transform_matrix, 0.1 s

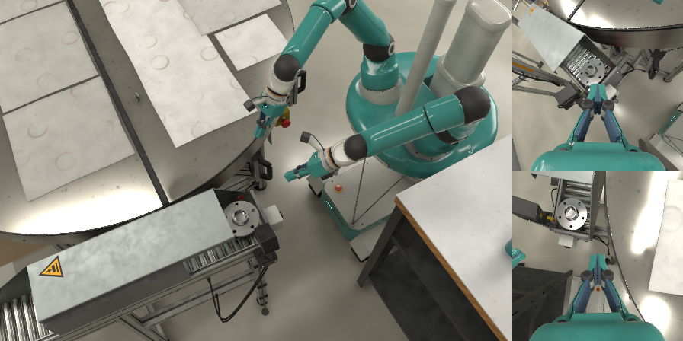R 610 -54 1035, 46 11 -88, 18 -98 -3, 0. L 597 112 1008, 68 -35 -64, -69 -59 -41, 0. Camera 941 670 2212, -19 -45 -87, -88 46 -5
right matrix: 0.870 0.180 0.459 0.610 0.146 -0.983 0.109 -0.054 0.471 -0.028 -0.882 1.035; gripper: 0.000
left matrix: 0.235 -0.694 0.681 0.597 -0.726 -0.591 -0.352 0.112 0.647 -0.411 -0.642 1.008; gripper: 0.000

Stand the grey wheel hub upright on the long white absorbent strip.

right matrix: 0.840 0.198 0.504 0.626 0.156 -0.980 0.125 -0.037 0.519 -0.026 -0.854 1.018
left matrix: 0.147 -0.659 0.738 0.612 -0.774 -0.541 -0.329 0.113 0.616 -0.522 -0.590 0.992
